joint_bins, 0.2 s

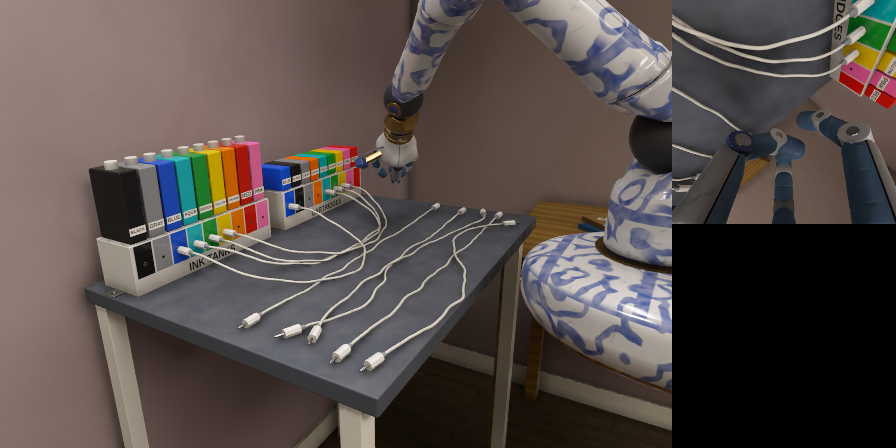R joints -36 43 -53 111 0 12 54, 592 -165 101, 40 -54 -74, 44 -60 67, 23, tips 0 13 126, 20 12 147, -20 11 147. Torso joints 536. Base. Camera 36 803 352, 57 -76 -31, -81 -59 -4

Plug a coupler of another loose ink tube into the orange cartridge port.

129 139 119 122 126 142 153 41 128 128 128 128 128 128 128 128 128 127 128 128 128
